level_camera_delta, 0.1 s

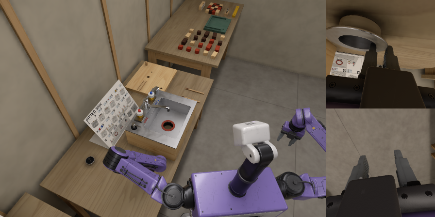R 661 995 628, 0 100 0, -85 0 52, 50. L -146 1278 609, -60 75 26, -40 0 -92, 17. Base. Camera 1323, 0 76 65, 100 0 0

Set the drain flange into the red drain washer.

R500500500 L501468501500500500483 B500500500
